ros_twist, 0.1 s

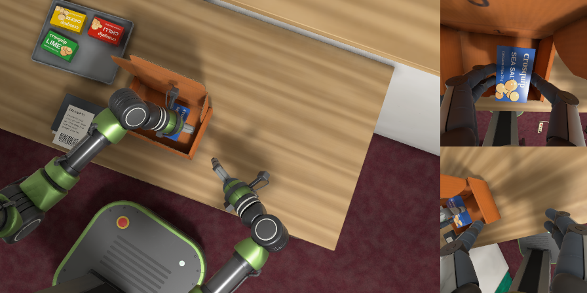R 457 -132 914, 29 38 -88, -12 -90 -42, 104, tips 0 -61 145, 12 60 147, -12 60 147. L 499 83 888, 21 4 -98, 19 -98 0, 52, tips 0 35 145, 12 -34 146, -12 -34 146. Base. Camera 326 -180 2309, 13 8 -99, 56 -83 0

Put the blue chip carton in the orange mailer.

right_twist: {linear: {x: 0.000, y: 0.000, z: 0.000}, angular: {x: 0.00, y: 0.00, z: 0.00}}
right_gripper: {position: 0.105}
right_thumb: {thumb_x: 0.000, thumb_y: 0.000, thumb_z: 0.000}
right_index: {index_x: 0.000, index_y: 0.000, index_z: 0.000}
right_middle: {middle_x: 0.000, middle_y: 0.000, middle_z: 0.000}
left_twist: {linear: {x: 0.007, y: 0.000, z: -0.187}, angular: {x: 0.00, y: 0.00, z: 0.00}}
left_gripper: {position: 0.037}
left_thumb: {thumb_x: 0.000, thumb_y: 0.000, thumb_z: 0.000}
left_index: {index_x: 0.000, index_y: 0.000, index_z: 0.000}
left_middle: {middle_x: 0.000, middle_y: 0.000, middle_z: 0.000}
cmd_vel: {linear: {x: 0.000, y: 0.000}, angular: {z: 0.00}}
